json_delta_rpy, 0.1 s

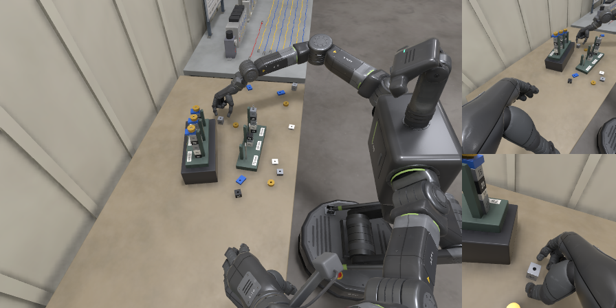R 695 -237 55, 4 42 -91, 99 -11 0, 27, tips 15 18 124, 15 76 126, 6 44 74, -10 40 66, -21 39 60. L 436 484 334, -22 -37 -90, -87 50 0, 96, tips 15 12 123, 21 -106 124, 4 -106 125, -13 -107 122, -28 -104 102. Base. Camera 432 637 871, 17 -61 -77, -98 -18 -8

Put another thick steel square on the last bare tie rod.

{"right": {"position": {"x": 4.7, "y": 0.5, "z": -7.5}, "rotation": {"roll": 0.0, "pitch": 0.0, "yaw": 0.3}, "grip": 0.21, "thumb": {"thumb_x": 0.0, "thumb_y": 2.5, "thumb_z": 0.0}, "index": {"index_x": -0.5, "index_y": -3.0, "index_z": 0.0}}, "left": {"position": {"x": -0.3, "y": 0.1, "z": 0.1}}}
